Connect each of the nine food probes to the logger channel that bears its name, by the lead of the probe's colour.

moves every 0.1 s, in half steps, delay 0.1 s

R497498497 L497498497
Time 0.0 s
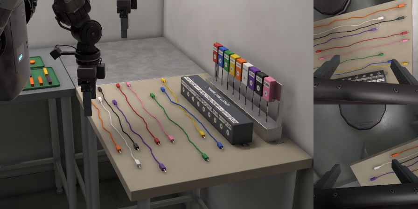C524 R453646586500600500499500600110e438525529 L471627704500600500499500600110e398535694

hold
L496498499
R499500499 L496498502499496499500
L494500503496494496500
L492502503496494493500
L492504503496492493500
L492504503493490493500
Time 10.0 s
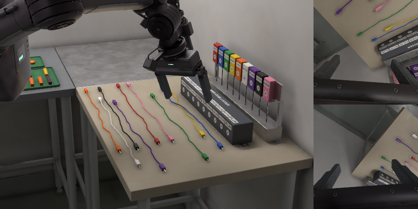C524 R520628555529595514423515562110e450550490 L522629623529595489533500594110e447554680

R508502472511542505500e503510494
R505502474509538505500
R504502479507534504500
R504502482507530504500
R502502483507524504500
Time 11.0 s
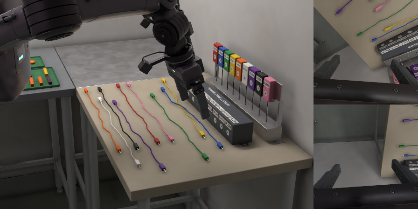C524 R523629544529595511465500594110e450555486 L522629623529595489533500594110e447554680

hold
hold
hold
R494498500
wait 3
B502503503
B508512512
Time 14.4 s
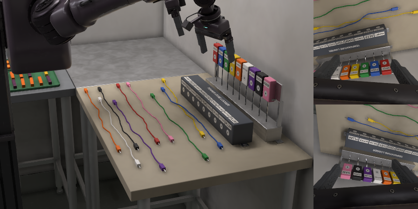C524 R548629644524595520437500577110e498555564 L522629718531595499501500600110e433554748

E382507
E384507
E404506
E437504
hold
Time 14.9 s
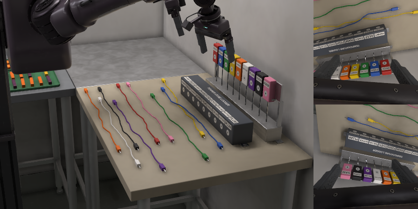C524 R548629644524595520436500577110e498555564 L522629718531595499501500600110e433554748

hold
hold
hold
hold
hold
R497506497497494501460 L495506502503506503460
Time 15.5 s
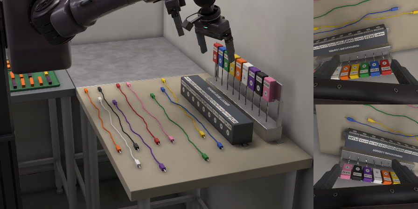C524 R548629644524595520436500577110e498555564 L522629718531595499501500600110e433554748

R498516495493488502460 L491514507506514506460
R498528493490484503460 L487528514509522510460
R497538490488478504500 L485538520511528512500
R498544489486476504460 L483544524512528515460
R498548487486476504460 L481544525514528515460
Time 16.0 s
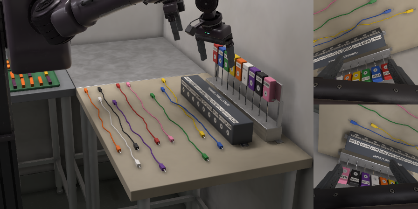C524 R548635643519597515427503569093e499556567 L520635721524597501517494598087e435554747

R498548487486476504460 L481544523514530513460
R498546487486478504460 L481544523512530513460
R498546487488476504460e509508535 L481546523512530513460e525506483
R498546487487476506467 L483546526512530513460e526504480
R498546487486476504500 L483544524514528515500e528510480
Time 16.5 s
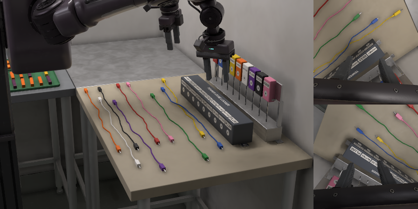C524 R548649639513599506413508549042e501559574 L516648728512599509545487588049e440556744

R498548487486476504500 L484544522514528515500e528524487
R499546485486478504500 L484546522512530513500e527532490
R498546487486478504500 L483546524512530513500
R500546487486476504500e511532536 L483546524514530513500
R501546485486476504500e512540534 L485546520514530513500e529530485
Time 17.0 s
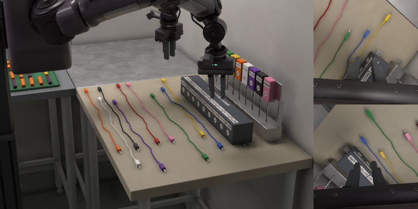C524 R549662636508600495404509527023e504563583 L512661735502598519570485570023e445561741

R499546485487476506500 L487546519512528513500e525536488
R499546485488476504500 L487546519512528515500e527534482
R501546485486476504500e506536538 L486546521514530515500e526532480
R500546487486476504500e506544538 L485546518514530513500e526538481
R500544487486478504500e501540539 L488546517512528513500e522540485
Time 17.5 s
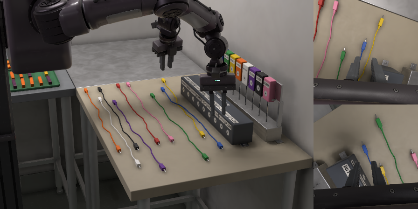C524 R550676632506598483400506503023e506571591 L509675741495595531589489545023e452569738

R501542485486478504500 L491544514512528513500e522536480
R500536489486476504500e498536537 L492536512512530513500e522536480
R499528491488478504500e498538531 L493530508512528513500e516536484
R498516493490484503500 L494520504509520510500e513532488
R498510493494490500500 L496510501506512506500e507522492
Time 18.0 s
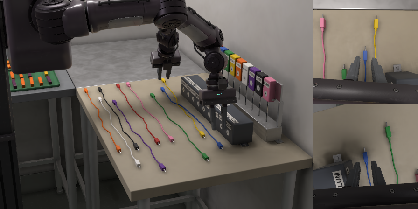C524 R550687629507596472402501480023e506581599 L507686745494590544598498518023e456578734

R498504495498496499500 L498502499
hold
R498498499500500500500 L498498499
R498498499
hold
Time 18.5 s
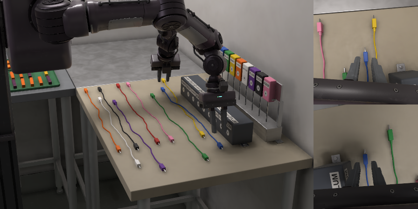C524 R550688629507595470403500476023e506582601 L507688745494588547599500513023e457580733

hold
L497498501
L497498503
hold
hold
L497498497500502500500
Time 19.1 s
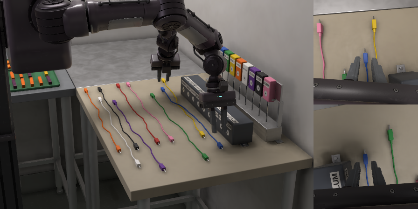C524 R550688629507595470403500476023e506582601 L506688746494588546599500513023e457580734

hold
R498502495 L497502501
R499512491 L497510508500502500500e499516502
R502524488500498500500 L496522511500504500500e498530506
R502534488500496500500e499540502 L496534511500504500500e497544503
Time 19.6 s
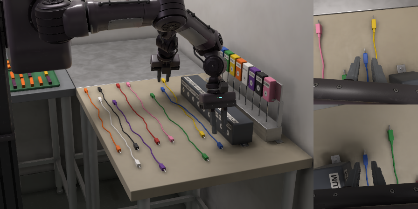C524 R550690628507595470403500476023e506582600 L506689746495588546599500511023e456581734

R499536491e499544502 L497538508501506498500e496544505
R498532493 L497532503501506498500e497538503
R499522497500498500500 L498522499e505526493
R497514497 L498514499
R496506499 L498506499
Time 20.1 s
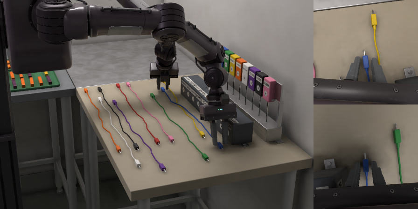C524 R551699626508595470404499474023e506590600 L506698748497588547600500507023e455590736

hold
hold
R499498497500500500477 L496498499500500500477
hold
hold
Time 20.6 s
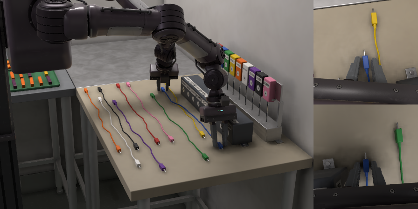C524 R551700626508595470404500473023e505591601 L506699748497588547600500507023e455590736

hold
hold
hold
hold
hold
R496490499 L499488497
